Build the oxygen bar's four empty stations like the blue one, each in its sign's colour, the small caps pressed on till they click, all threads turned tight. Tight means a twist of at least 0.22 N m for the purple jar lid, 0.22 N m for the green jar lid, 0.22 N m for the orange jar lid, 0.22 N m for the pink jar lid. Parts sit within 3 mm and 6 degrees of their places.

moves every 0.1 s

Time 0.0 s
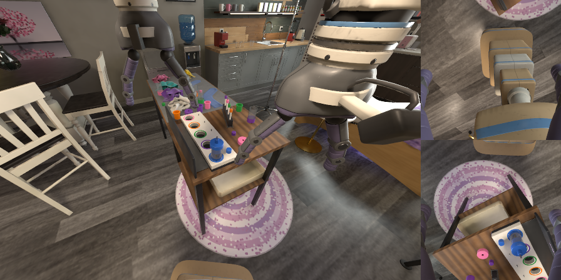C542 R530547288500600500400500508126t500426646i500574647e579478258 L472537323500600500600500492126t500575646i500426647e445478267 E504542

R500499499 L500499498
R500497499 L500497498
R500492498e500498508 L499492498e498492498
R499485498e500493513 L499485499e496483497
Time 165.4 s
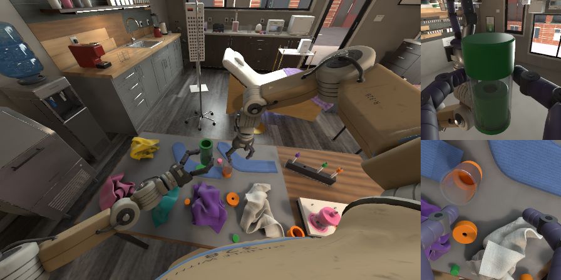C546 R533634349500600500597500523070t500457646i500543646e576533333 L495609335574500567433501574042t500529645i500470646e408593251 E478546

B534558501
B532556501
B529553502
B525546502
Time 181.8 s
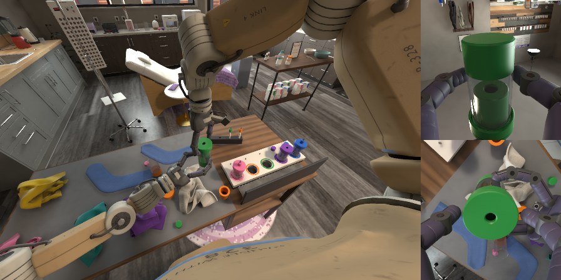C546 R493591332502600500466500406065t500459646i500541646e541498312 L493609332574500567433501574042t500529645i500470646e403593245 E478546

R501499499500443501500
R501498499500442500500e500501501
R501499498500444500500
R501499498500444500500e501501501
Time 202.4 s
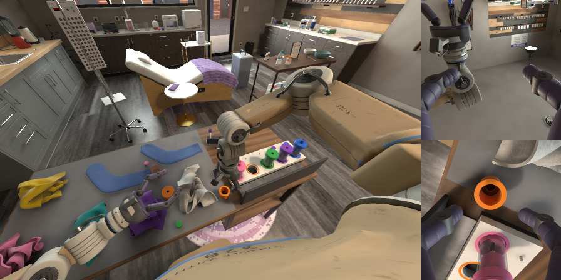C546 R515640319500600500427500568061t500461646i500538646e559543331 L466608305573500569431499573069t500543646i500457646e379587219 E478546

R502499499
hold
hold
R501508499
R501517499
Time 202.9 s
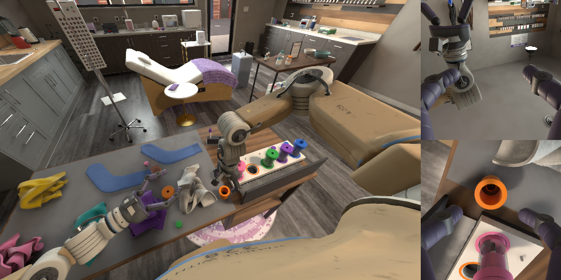C546 R515642319500600500427500568061t500461646i500538646e559544331 L466608305573500569431499573069t500543646i500457646e379587219 E478546

R501526499
R500528499
R501525499
R501518499t500505500i500495500
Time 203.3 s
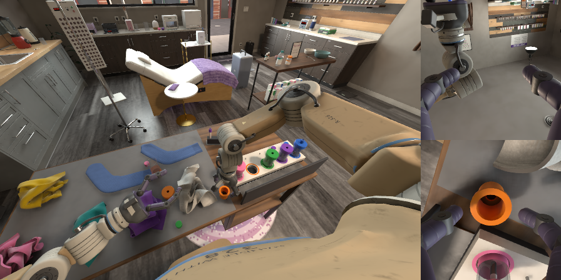C546 R515653319501600499427501568061t500461646i500538646e558552330 L466608305573500569431499573069t500543646i500457646e379587219 E478546

R501509499
Rt500505500
Rt500505500i500495500
Rt500505500i500495500
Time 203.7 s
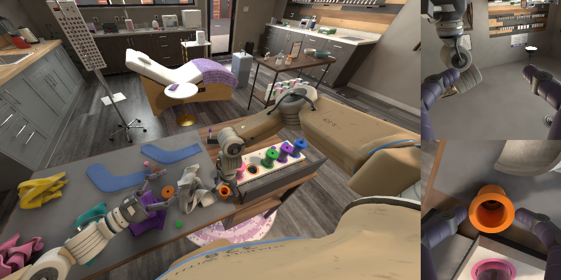C546 R515656319500600500427500568051t500466646i500534646e557554329 L466608305573500569431499573069t500543646i500457646e379587219 E478546

Rt500505500
Rt500505500i500495500
Rt500505499i500492499
Rt500510497i500483496
Rt500515496i500476493
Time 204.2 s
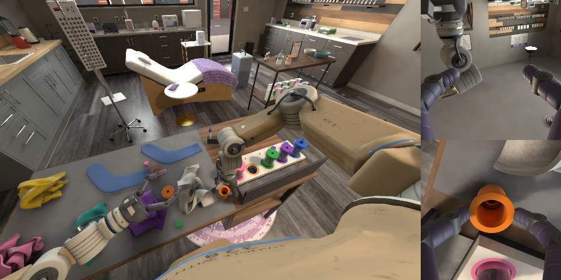C546 R515656319500600500427500568044t500470646i500531647e557554329 L466608305573500569431499573069t500543646i500457646e379587219 E478546

hold
Rt500516496i500476493
hold
hold
R500487499
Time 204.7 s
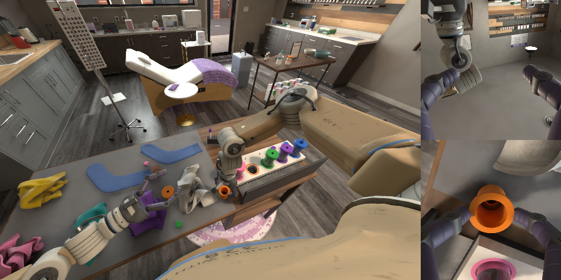C546 R515655319500600500427500568043t500471646i500530646e557554329 L466608305573500569431499573069t500543646i500457646e379587219 E478546

R500472499
R501454500
R502443502
R504436510
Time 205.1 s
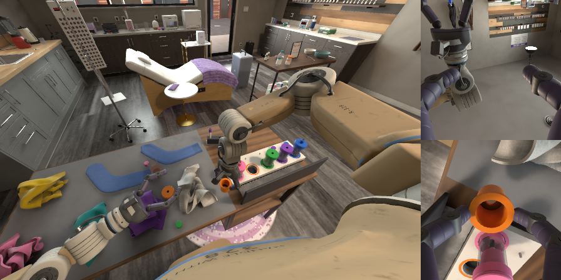C546 R515639320500600500427500568043t500471646i500530646e561543331 L466608305573500569431499573069t500543646i500457646e379587219 E478546

R507438520e515452498
R512447536e518452495
R515462549e515466494
R517478556
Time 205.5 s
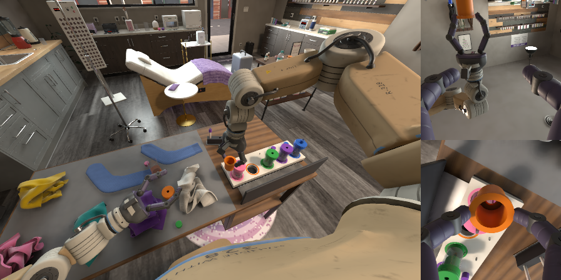C546 R520618334500600500427500568043t500471646i500530646e568526329 L466608305573500569431499573069t500543646i500457646e379587219 E478546

R517489555
R514495543
R510497530
R506498514
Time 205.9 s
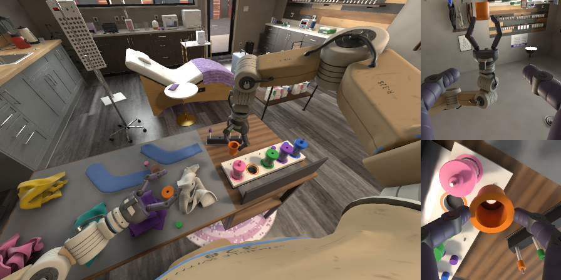C546 R525615352500600499427501568043t500471646i500530646e569525328 L466608305573500569431499573069t500543646i500457646e379587219 E478546

hold
hold
R500499499
hold
hold
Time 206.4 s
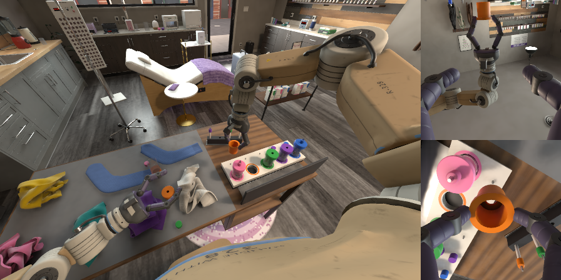C546 R526615354500600500427500568043t500471646i500530646e569525329 L466608305573500569431499573069t500543646i500457646e379587219 E478546

hold
hold
R500499498
R500499497
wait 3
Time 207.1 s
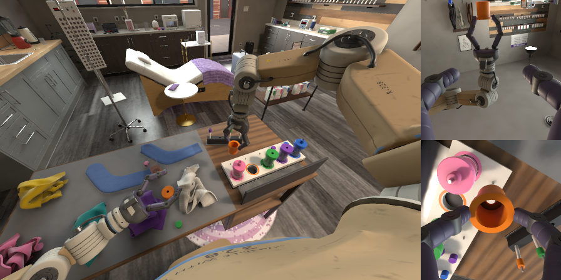C546 R525615354500600500427500568043t500471646i500530646e569525329 L466608305573500569431499573069t500543646i500457646e379587219 E478546

B501503502
B505511507
B511522514
B516534521
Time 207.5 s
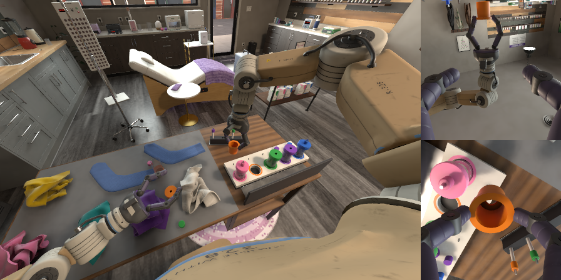C546 R524615354500600500427500568043t500471646i500530646e566525329 L465608305573500569431499573069t500543646i500457646e376587219 E478546

B520543527
B523551532
B526557536
B526560538
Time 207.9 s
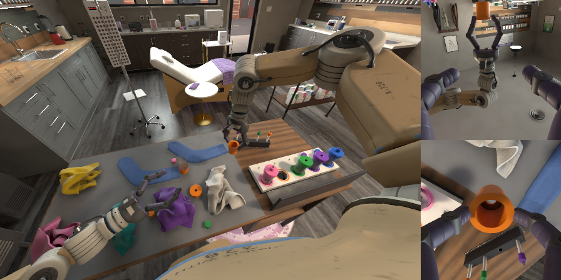C546 R525615354500600500427500568043t500471646i500530646e563525330 L465608305573500569431499573069t500543646i500457646e375587217 E478546

B526559537
R501498498 B525556536
B523550532
B520544528
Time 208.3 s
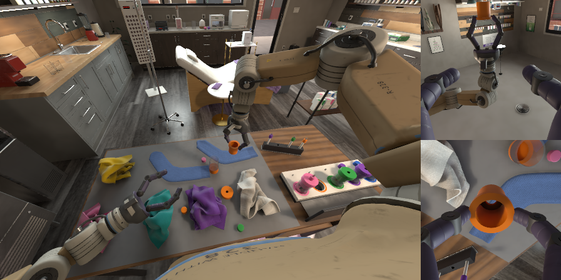C546 R526615353500600500427501568043t500471646i500530646e569525328 L467608305573500568432499573069t500543646i500457646e379587219 E478546

B516534522
B510522514
R504499499500500501500 B505510507
hold
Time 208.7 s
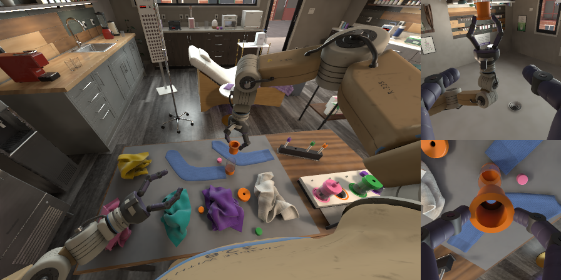C546 R527615353501600500427501568043t500471646i500530646e571525328 L468608305573500568432500573069t500543646i500457646e381587219 E478546

hold
hold
hold
hold
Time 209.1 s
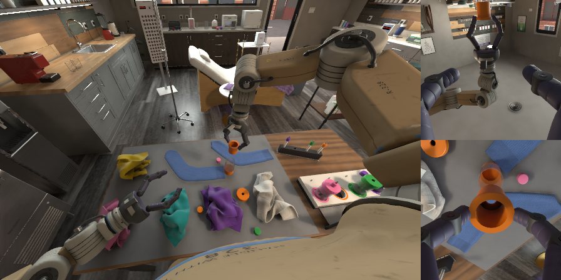C546 R525615354500600500427500568043t500471646i500530646e568525329 L466608305573500569431499573069t500543646i500457646e378587219 E478546

hold
hold
hold
hold
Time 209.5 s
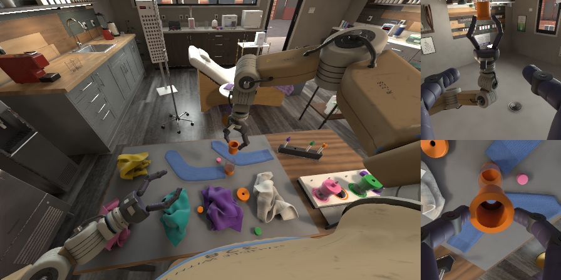C546 R525615354500600500427500568043t500471646i500530646e569525329 L466608305573500569431499573069t500543646i500457646e379587219 E478546

hold
R501509498
R501519498
R502524497
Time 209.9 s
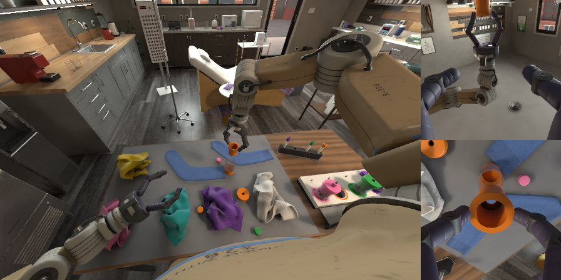C546 R525618354500600500427500568043t500471646i500530646e569527329 L466608305573500569431499573069t500543646i500457646e379587219 E478546

R502520498
R502511498
hold
R500499498
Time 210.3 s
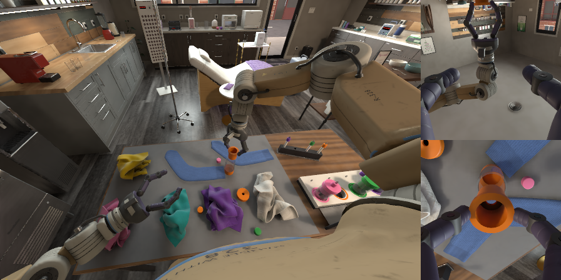C546 R526625353500600500427500568043t500471646i500530646e568531330 L466608305573500569431499573069t500543646i500457646e379587219 E478546

hold
R500500499
R498506497
R495512494
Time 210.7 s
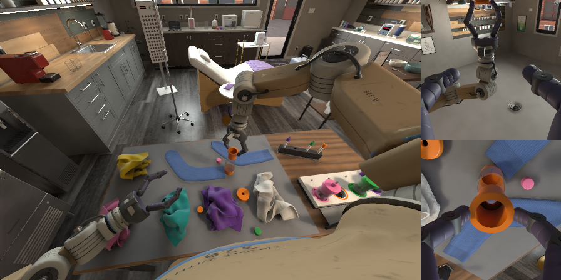C546 R525626353500600500427500568043t500471646i500530646e568532330 L466608305573500569431499573069t500543646i500457646e379587219 E478546

R496515494
R498516497
R500519498
R501521499
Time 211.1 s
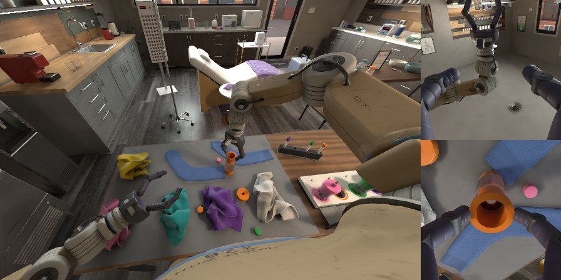C546 R524633352500600499427500568043t500471646i500530646e566537330 L466608305573500569431499573069t500543646i500457646e379587219 E478546

R501520499
R501517498
R500509498
R501503499
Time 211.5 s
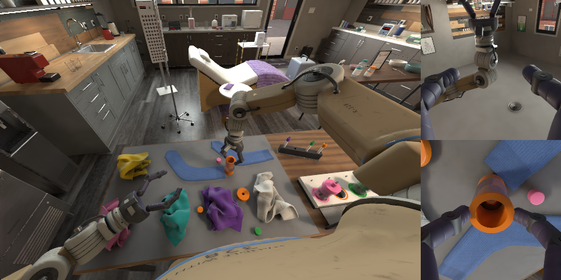C546 R524641352500600499427500568043t500471646i500530646e565542331 L466608305573500569431499573069t500543646i500457646e379587219 E478546

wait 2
Rt500512497i500482495
Rt500504499i500494499
Rt500499500i500501500
Rt500497500i500503500
Rt500495500i500505500
Rt500493500i500506500
